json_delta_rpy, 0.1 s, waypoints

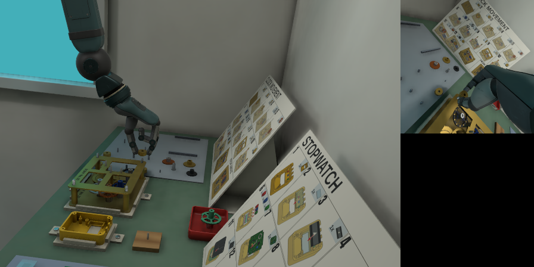R 550 -201 891, 0 0 -100, 91 -41 0, 8, tips 15 32 125, 15 64 126, 7 45 64. Base. Camera 257 -950 1230, 49 80 -33, 87 -49 10

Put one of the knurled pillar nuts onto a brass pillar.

{"arm": {"position": {"x": -0.2, "y": -0.7, "z": -2.5}, "rotation": {"roll": 0.1, "pitch": -0.1, "yaw": 0.2}, "grip": 0.00, "thumb": {"thumb_x": -0.2, "thumb_y": 7.4, "thumb_z": -1.8}, "index": {"index_x": 1.0, "index_y": -7.8, "index_z": -2.4}, "middle": {"middle_x": 0.0, "middle_y": 0.0, "middle_z": -0.1}}, "base": {"forward": 0.3, "left": 0.0, "turn_left": 0.0}}
